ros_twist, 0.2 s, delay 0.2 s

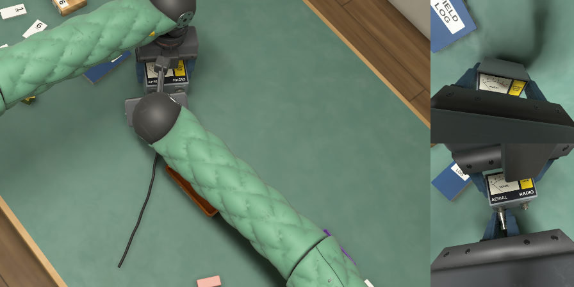R 922 -206 31, 59 13 -80, 36 -93 11, 17. L 990 -206 29, -7 -2 -100, 37 -93 0, 85. Camera 286 -305 1184, 45 -3 -89, 21 -97 13

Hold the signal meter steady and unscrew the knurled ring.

right_twist: {linear: {x: -0.003, y: 0.001, z: -0.001}, angular: {x: -1.32, y: -0.52, z: 0.00}}
right_gripper: {position: 0.000}
left_twist: {linear: {x: 0.000, y: 0.001, z: 0.000}, angular: {x: 0.00, y: 0.00, z: 0.00}}
left_gripper: {position: 0.075}
